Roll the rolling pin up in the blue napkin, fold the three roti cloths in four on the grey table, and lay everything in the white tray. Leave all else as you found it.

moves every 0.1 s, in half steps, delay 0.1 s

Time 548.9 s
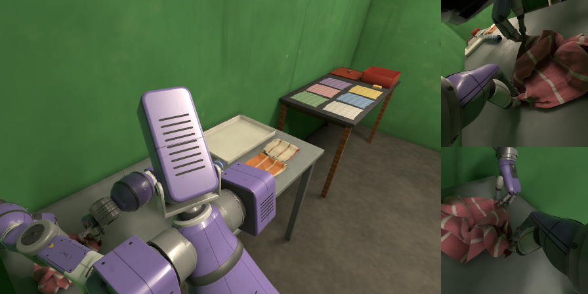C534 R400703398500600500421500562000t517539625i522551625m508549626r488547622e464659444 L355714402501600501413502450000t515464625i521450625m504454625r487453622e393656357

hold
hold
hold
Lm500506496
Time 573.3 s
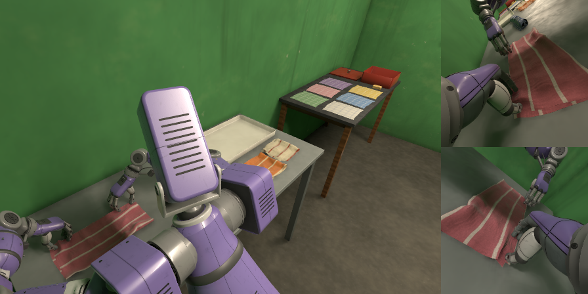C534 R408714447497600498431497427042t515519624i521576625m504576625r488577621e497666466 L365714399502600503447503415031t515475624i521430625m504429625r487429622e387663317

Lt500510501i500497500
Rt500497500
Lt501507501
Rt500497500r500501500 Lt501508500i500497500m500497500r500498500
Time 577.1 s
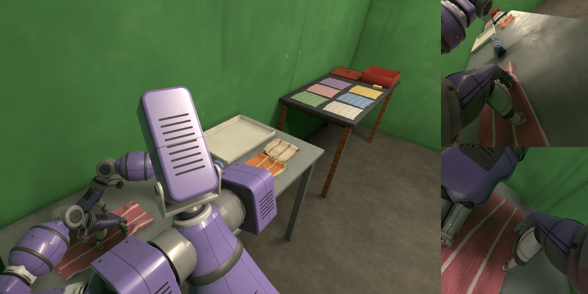C534 R387711422500600500435500424080t515499625i521594626m504594625r487595622e473664452 L412711402500600500436500423080t515500624i521406625m504406625r488405622e387663312

hold
hold
hold
R500500500 L500500500
R500504500 L500504500
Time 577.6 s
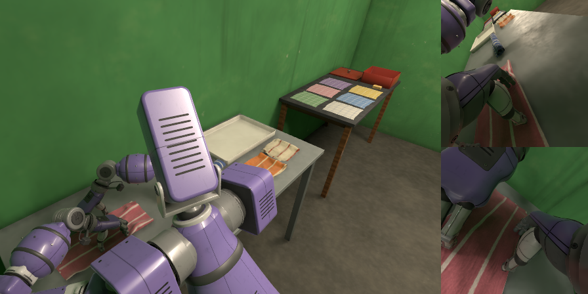C534 R387713422500600500435500424080t515499625i521594626m504594625r487595622e473665451 L412713402500600500436500423080t515500624i521406625m504406625r488405622e387664313

R500506500 L500506500
R500508500 L500508500
R500506500 L500508500
R500508500 L500508500
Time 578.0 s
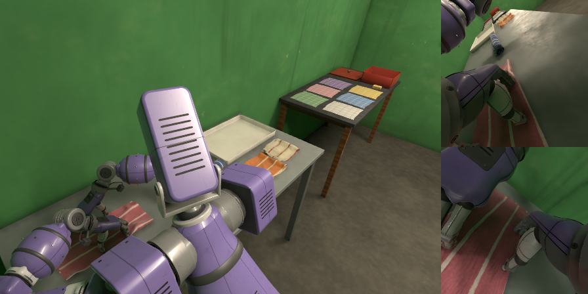C534 R386714422500600500435500424080t515499625i521594626m504594625r487595622e473665451 L412714402500600500436500423080t515501624i521406625m504406625r488405622e387664313

R500508500 L498508498
R500508500 L498508498i500499500
Rm501501500 Lm501499501
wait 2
Li499500500m500499501
hold
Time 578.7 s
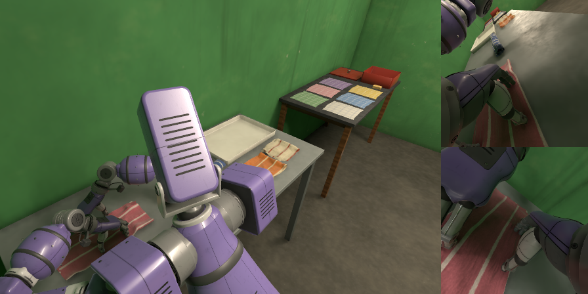C534 R386714422499600500435499424080t515499625i521594626m504594625r487595622e473666451 L412714402500600501436501423080t515501624i521405625m504406625r488405622e387665312

R500508502500498500500m500499501r500499500 Lt500499500i500501500m500501501
Rt500504500i500496500m500495501r500495500 Lt500494500i500505500m500505501r500505500
hold
Ri500496500m500495500r500495500 Lt500494500i500505500m500505500r500505500
Rt500505500i500496500m500495500r500495500 Lt500494500i500505500m500505500r500505500
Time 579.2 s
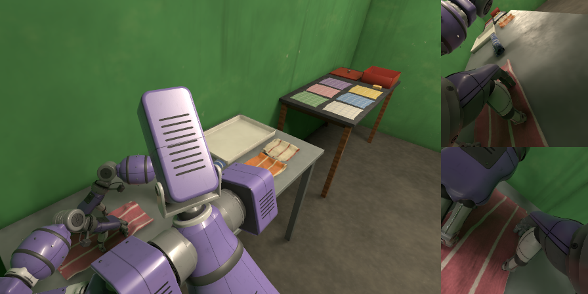C534 R386714422499600500436499423076t515500624i521591626m504592625r487590622e473666451 L412714402500600501436501423073t515497624i521410625m504407625r488410622e387665312

Ri500496500m500495500r500495500 L498508498498500500500t500494500i500505500m500505500r500505500
Rt500505500i500496500m500495500r500495500 Lt500494500i500505500m500505500r500505500
Rt500505500i500496500m500495500r500495500 Lt500494500i500505500m500505500r500505500
Rt500506500i500495500m500495500r500495500 Lt500494500i500505500m500505500r500505500
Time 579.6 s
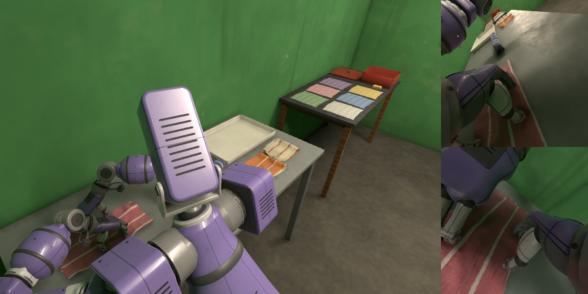C534 R386714422499600500436499423069t515503624i521586625m504588625r487584622e473666451 L412714402500600501436501423065t515493624i521414625m504412625r488415622e388665312

Rt500506500m500495500r500495500 Lt500494500i500505500m500505500r500505500
Rt500506500i500495500m500495500r500495500 Lt501494500i500505500m500505500r500505500
Rt500506500i500495500m500495500r500495500 Li500505500m500505500r500505500
Rt500506500i500495500m500495500r500495500 Lt501495500i500505500m500505500r500505500
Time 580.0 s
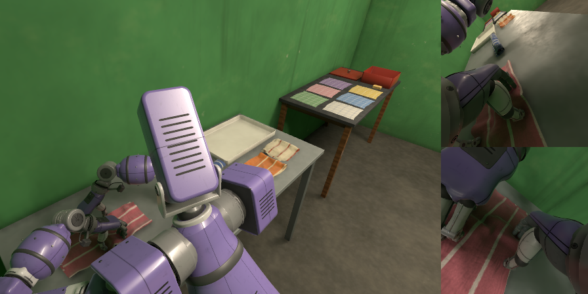C534 R386714422499600500436499423061t515506624i521582625m504582625r487578622e473666451 L412714402500600501436501423056t515489624i521418625m504417625r488422622e387665312

Rt501506500i500495500m500495500r500495500 Lt500495500i500505500m500505500r500505500
Rt501506500i500495500m500495500r500495500 Li500505500m500504500r500505500
Rt501506500i500495500m500496500r500495500 Lt500495500i500505500m500504500r500505500
R502508500t500506500i500495500m500496500r500495500 Lm500504500r500505500
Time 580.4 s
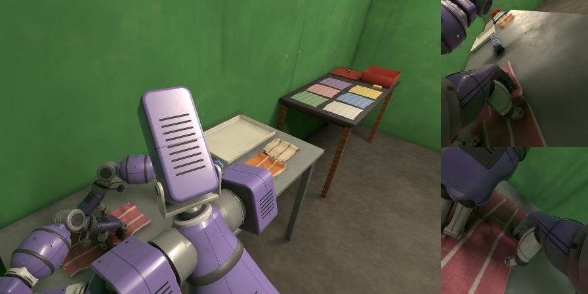C534 R386714422499600500436499423052t515510624i521578625m504577625r488573622e473666451 L412714402500600501436501423049t515486624i521422625m504422625r488427622e387665312

Rt500506501i500495500m500496501r500495500 Lt501495500i500504500m500504500r500505500
Rt500506501i500495500m500496501r500495500 L500506498i500505500m500504500r500505500
Rt501506500i500494500m500495500r500495500 L500508498t501496500m500504500r500505500
Rt501506500i500494500m500494500r500495500 Lt500496500i500504500m500504500r500505500
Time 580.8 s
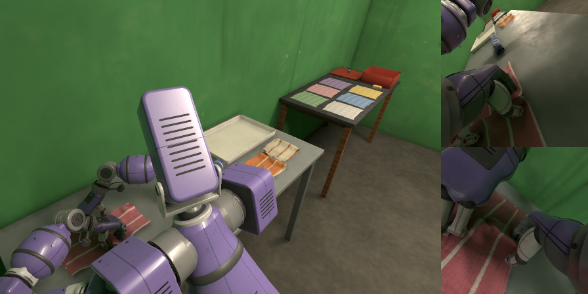C534 R387714422499600500436499424043t514514625i521572626m504572626r488566622e473666451 L413714402500600501436501423040t515481624i520426625m504427625r488434622e387665312

R500508500498500500500t501507500i500494500m500494500r500495500 Lt500496500i501504500m500504500r500505500
Rt500507500i500494500m500495500r500495500 Lt500496500i501504500m500504500r500505500
Rt500507500i500494500m500494500r500495500 Lt500496500i500504500m500504500r500505500
Rt500508500i500494500m500494500r500495500 Lt500495500i500504500m500504500r500505500
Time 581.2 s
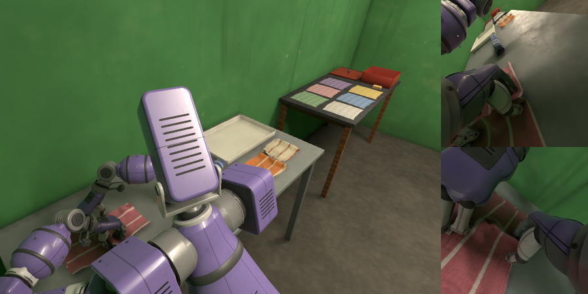C534 R387714422499600500436499424032t514518625i521565626m504565625r488559622e473666451 L413714402500600501436501423033t515478624i521429625m504432625r488440622e387665312

Rt501508500i500494500m500495500r500495500 Li500504500m500504500r500505500
R498508500t501509500i500494500m500494500r500495500 Lt501495500i500505500m500504500r500505500
Rt501509500i500494500m500494500r500495500 Lt501495500m500504500r500505500
Rt501509499i500493499m500494499r500495500 L498508498t501495500i500505500m500504500r500505500
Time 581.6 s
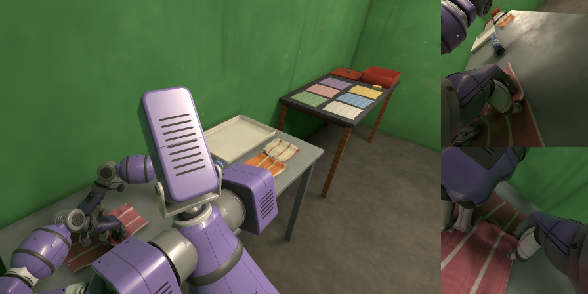C534 R387714422499600500435499424020t514524625i521559626m504559626r487554622e473666451 L413714402500600501436501423025t514475624i521432625m504437625r488446622e387665312

R500508500t500509499i500493499m500494499r500495500 Lt500495500i500505500m500504500r500506500
Rt500509499i500494499m500495500r500496500 Lt500495500i500505500m500504500
R500506500i500495499m500495500 Lt500495500i500505500m500504500
Rt500502499i500494499m500495500 Lt500495500i500505500m500504500
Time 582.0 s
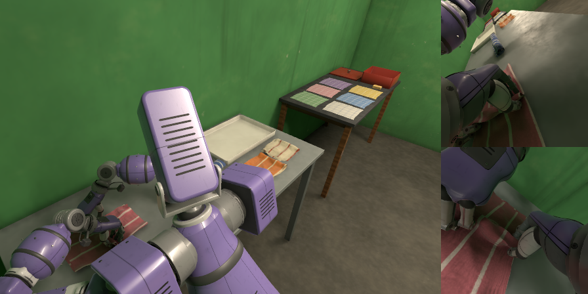C534 R387714422499600500436499424007t515530625i521552626m504552625r487548622e473666451 L413714402500600501436501423015t515470624i521437625m504442625r488452622e387665312

R500508500t501511497i499495498m500497498 Lt500494500i500505500m500504500
Rt503524492i498488495m501495496 Lt500494500i500505500m500504500
Rt504534486i498483492m501492495 Lt500494500i500505500m500504500
Rt505535485i498482491 L498508498t501493500i500506500m500505500
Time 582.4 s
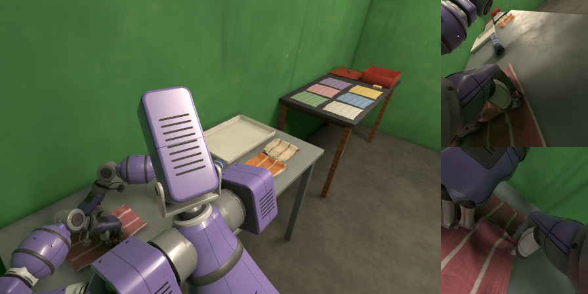C534 R387714422499600499436499424000t514534624i521550625m504549624r487547622e473666451 L412714402500600501436501423006t514465625i521443626m504446625r488453622e387664312

Rt505533485 Lt501496499i500507500m500506500
Ri499481491m501491496 Li500508499m500506500
Rt505533485m501490495 L498508498t501495498m500503499
Rm500490495 Lt502480494i499509496m500504497
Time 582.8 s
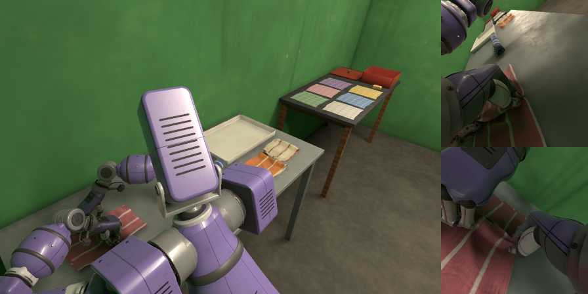C534 R387714422499600499436499424000t515536624i521550625m506550625r487547622e473666451 L412714403500600501436501423001t515466626i522448626m504451626r488453622e387664312

Ri498480491 Lt503468487i498514493m501507495
Lt505460482i498519490m501510494
Rt505534484i498479490 L500508500
Rm501490495
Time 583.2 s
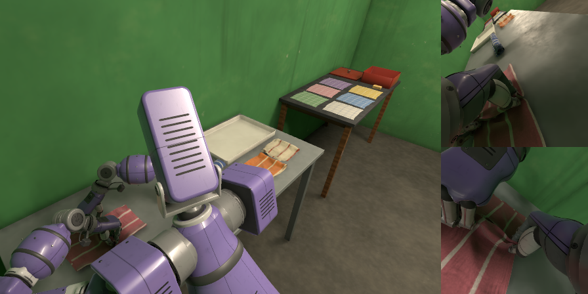C534 R387714422499600499436499424000t514536624i521550625m504549625r487547622e473666451 L412714402500600501436500423000t514463625i520448626m504449626r488452622e387664312

hold
Li499521490
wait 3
R500508502 L500506496
R500506502 L500504496
R500500502500500498500 L500500498
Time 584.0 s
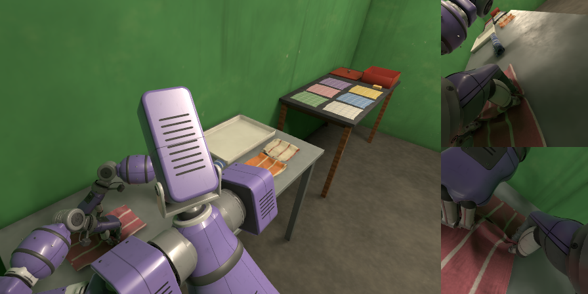C534 R387714422499600499436499424000t514536624i521550625m503548625r487547622e473666451 L412714402500600501436501423000t515462625i522447626m503449626r488452622e387664312

R498494502 L502492498
R498488502m502490495 L502484498498500498500
R498480500 L502478500
R500476500502500500500 L500476500498500500500
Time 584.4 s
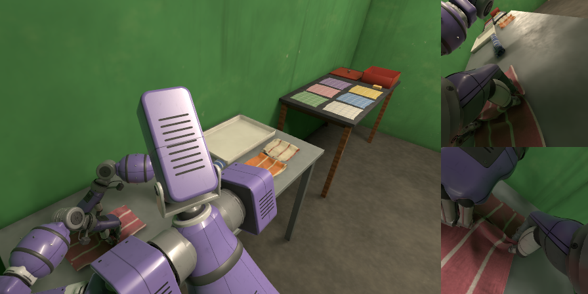C534 R386712422500600499436500424000t515536624i521550625m503548625r487547622e472665451 L413712402501600500436501423000t515462625i522447626m503449626r488452623e387664312

R500474500 L500476500
R498470500 L500472500
R498470500 L500470498
R498464498 L498464498
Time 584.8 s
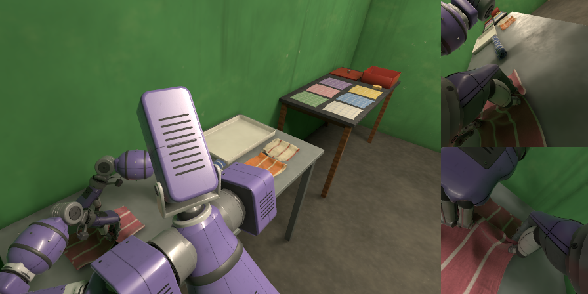C534 R386706422500600500436500424000t515536624i521550625m504548625r487547622e472663452 L413706402500600499436500423000t515462625i522447626m503449626r488452623e387662313

R496462496 L496464496
R496460496 L496460496
R494458494 L494458494
R494458494 L494458494
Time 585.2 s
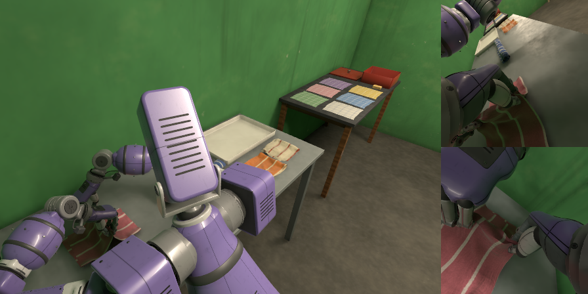C534 R386699421500600500436500424000t515536624i521550625m504548625r487547622e471659452 L412699401500600500436500423000t515462625i522447626m503449626r488452623e386659312

R494458494 L494458494
R492460494 L494460494
R492462492e488472494 L492460492e496478496
R492464492e488472494 L490462492e496478496
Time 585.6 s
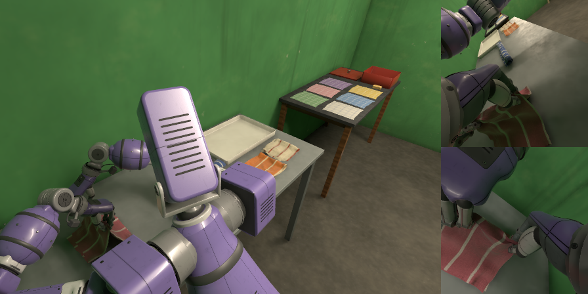C534 R384691420500600500436500424000t515536624i521550625m504548625r487547622e469655451 L411691400500600500436500423000t515462625i522447626m503449626r488452623e386656312

R490464490 L490464490e498480494
R490464490 L490464490
R488464488 L490464488
R489464486 L488466488
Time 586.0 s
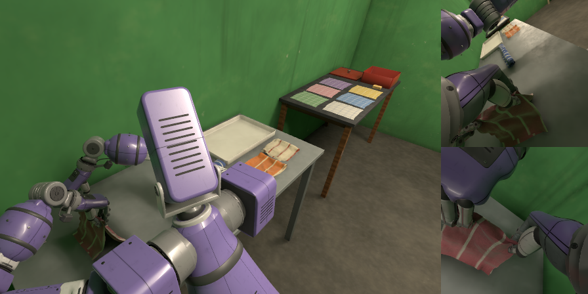C534 R382683418500600500435500424000t515536624i521550625m504548625r487547622e467649449 L409682398500600499436500423000t515462625i522447626m503449626r488452623e385652311

R487466485 L487466485
R487466485 L487468485
R488472488 L488472488
R492480490 L492478492
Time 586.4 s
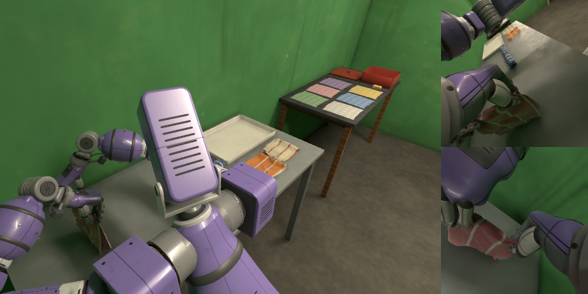C534 R380676415500600500436500424000t515536624i521550625m504548625r487547622e464645446 L406676395500600499436500423000t515462625i522447626m503449626r488452623e385649309

R494488494 L494488494
L498494496
hold
R500500500 L500500500
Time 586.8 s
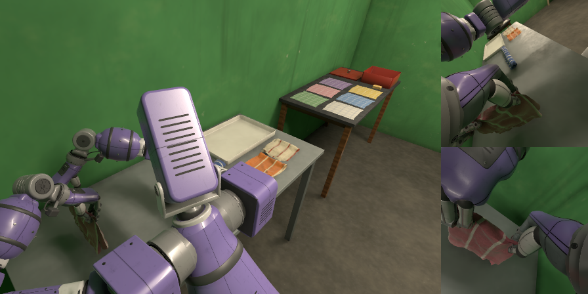C534 R379673414500600500436500424000t515536624i521550625m504548625r487547622e462643444 L405673394500600499436500423000t515462625i522447626m503449626r488452623e385648308

hold
hold
hold
hold
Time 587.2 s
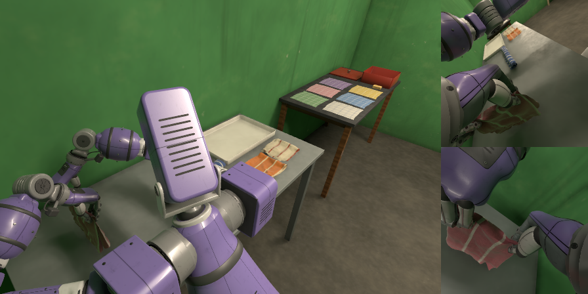C534 R379673414500600500436500424000t515536624i521550625m504548625r487547622e462643444 L405673394500600499436500423000t515462625i522447626m503449626r488452623e385648308

hold
hold
hold
hold
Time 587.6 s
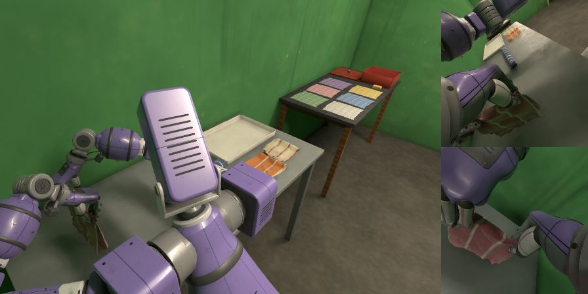C534 R379673414500600500436500424000t515536624i521550625m504548625r487547622e462643444 L405673394500600499436500423000t515462625i522447626m503449626r488452623e385648308

hold
hold
hold
hold
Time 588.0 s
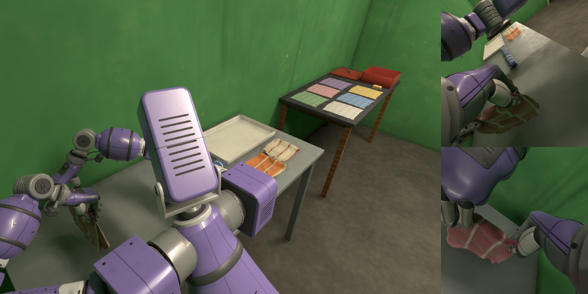C534 R379673414500600500436500424000t515536624i521550625m504548625r487547622e462643444 L405673394500600499436500423000t515462625i522447626m503449626r488452623e385648308

hold
hold
hold
hold
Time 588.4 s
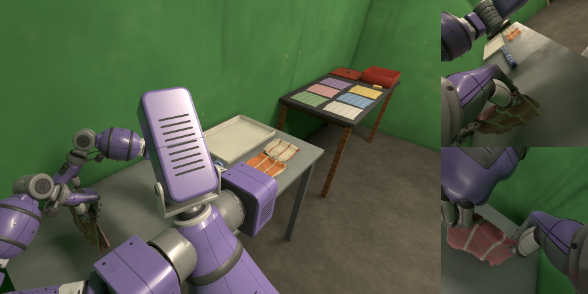C534 R379673414500600500436500424000t515536624i521550625m504548625r487547622e462643444 L405673394500600499436500423000t515462625i522447626m503449626r488452623e385648308

hold
hold
hold
hold
